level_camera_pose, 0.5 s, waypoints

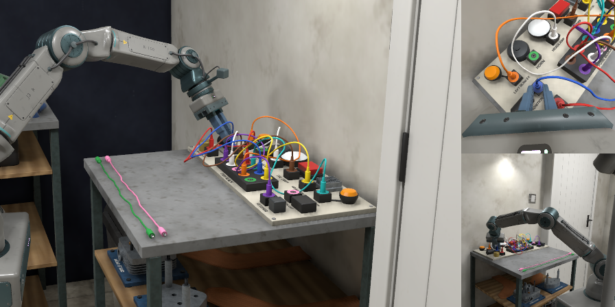R 3 549 1932, 53 81 -24, -41 0 -91, 18. Base. Camera 606, 1 29 96, 100 -2 0
R501637733553581476459500409018 B500500500

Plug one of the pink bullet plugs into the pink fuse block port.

R474608739539589478451500413018
